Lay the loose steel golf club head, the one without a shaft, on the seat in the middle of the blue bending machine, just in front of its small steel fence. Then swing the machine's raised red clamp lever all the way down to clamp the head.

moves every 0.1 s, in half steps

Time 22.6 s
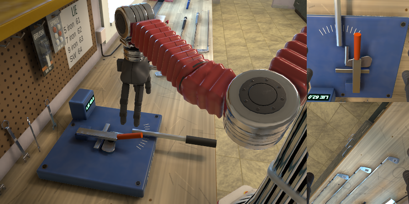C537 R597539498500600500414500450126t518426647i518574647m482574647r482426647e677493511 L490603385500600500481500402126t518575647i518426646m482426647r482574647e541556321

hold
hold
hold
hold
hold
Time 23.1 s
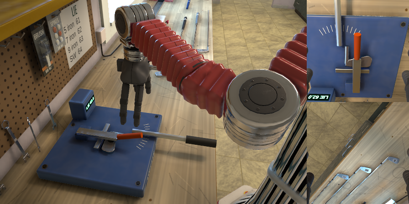C537 R597539498500600500414500450126t518426647i518574647m482574647r482426647e677493511 L490603385500600500481500402126t518575647i518426646m482426647r482574647e541556321

done
